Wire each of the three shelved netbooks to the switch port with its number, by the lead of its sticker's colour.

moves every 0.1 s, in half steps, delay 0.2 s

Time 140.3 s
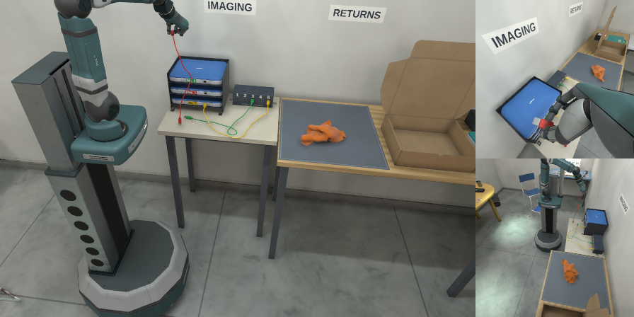C539 R436629614465577553593536510006t515521625i521544618m505540564e385567505

R568570489501516499500
R571568486501516499500
R574566486500514500500
R574568486500514500500
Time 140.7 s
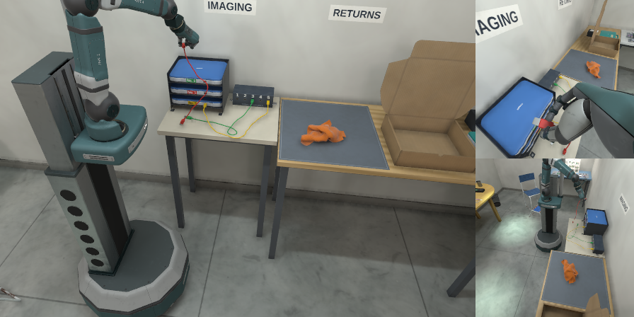C539 R449643613470577557593536501006t515521625i521544618m505540564e390567512

R574570489500514500500
R572570490500514500500
R571570492500512500500
R572570493500512500500
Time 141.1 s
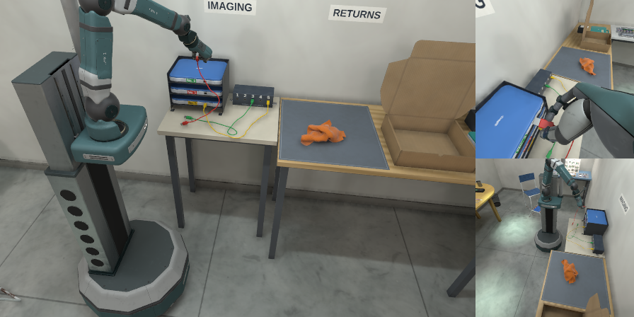C539 R464657611475577559593536491006t515521625i521544618m505540564e399570521

R571570495500512500500
R568572497501512501500
R565574500501512501500
R562576503501510501500
